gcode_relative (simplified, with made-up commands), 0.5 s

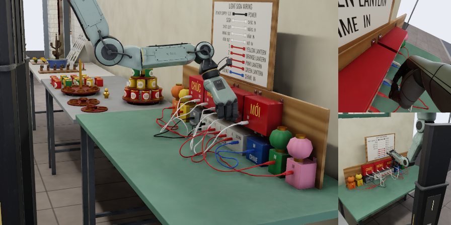R 675 34 128, 15 24 -96, 35 -92 -17, 0, tips 22 44 129, 25 64 132, 8 52 78, -14 50 70. Base. Camera 431 -1599 546, 2 97 -23, 100 -1 2

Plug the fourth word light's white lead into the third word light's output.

G91 G1 X5.6 Y3.7 Z2.5
M100 (middle) 0.0 1.4 -1.8
M100 (ring) 0.0 2.8 -3.0
